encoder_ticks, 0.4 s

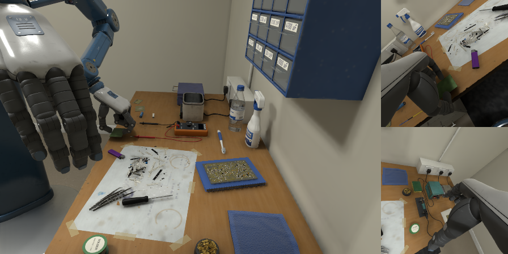R joints 46 13 -51 103 15 -99 52, 738 25 333, 0 0 -100, 100 0 0, 136, tips 21 -15 175, 30 148 177, 6 149 178, -18 150 173, -40 147 146. L joints -41 46 -22 131 -23 -70 95, 289 356 22, 3 -3 -100, -79 -62 0, 25, tips 23 -34 155, 24 -98 156, 9 -62 94, -14 -59 84, -31 -58 76. Torso joints 541. Camera 1131 -93 538, -61 65 -46, 71 70 4
2577,2191,1472,3219,2224,922,2645,136,21,-15,175,30,148,177,6,149,178,-18,150,173,-40,147,146,1580,2572,1800,3534,1788,1247,3130,25,23,-34,155,24,-98,156,9,-62,94,-14,-59,84,-31,-58,76,541

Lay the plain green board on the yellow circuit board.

2578,2190,1472,3219,2224,921,2644,136,21,-15,175,30,148,177,6,149,178,-18,150,173,-40,147,146,1654,2681,1825,3542,1932,1302,3053,10,23,-37,154,24,-95,156,9,-62,94,-15,-59,84,-30,-58,76,540
